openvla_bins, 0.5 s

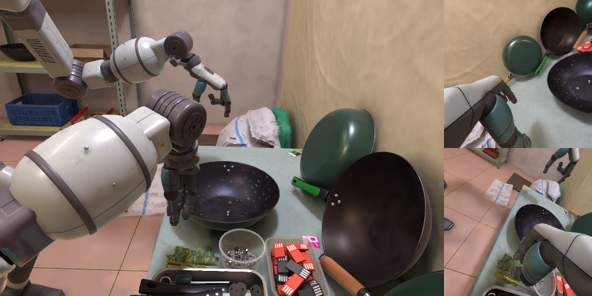R -100 146 664, -8 99 15, 16 -14 98, 17, tips 22 39 154, 30 77 155, 6 76 154. L -36 -129 1058, -3 89 45, -100 -5 3, 57, tips 21 -5 153, 21 -110 155, 9 -54 92. Camera 575, 3 -90 -44

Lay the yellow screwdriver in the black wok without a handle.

127 143 135 127 123 126 36 128 128 128 128 128 128 128 128 128 128 128 128 128 130 129 121 128 128 128 128 128 128 128 128 128
